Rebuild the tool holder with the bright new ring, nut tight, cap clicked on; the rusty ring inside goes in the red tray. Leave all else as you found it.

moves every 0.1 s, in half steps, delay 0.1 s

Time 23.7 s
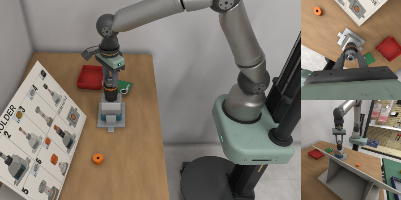C543 R474672456500600500432500573038e558582455

R500500500500476500500
R500500500500432500500
R500500500500402500500
R500500500500394500500
R500500500500394500500
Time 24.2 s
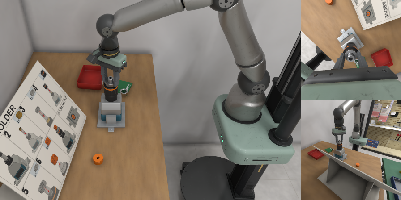C543 R474672456500600500407500538038e558582457

R500500500500392500500
R500500500500392500500
R500500500500394500500
R502500499500394500500e500502528
R502500499500392500500
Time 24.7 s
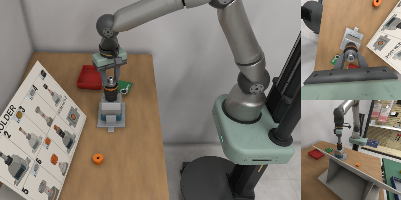C543 R474672456500600501419500441038e558582462

R502500499497392499500
R502500499499394498500
R502500499500394500500
R502500499498392501500
R502500499500392500500
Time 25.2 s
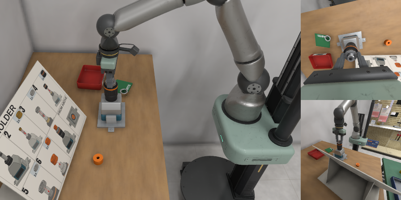C543 R473672456500600501508501400038e558583469

R502500499500392500500
R500500500499394498500
R500500500499394498500
R500500500500392500500
R500500500500392500500e496510534
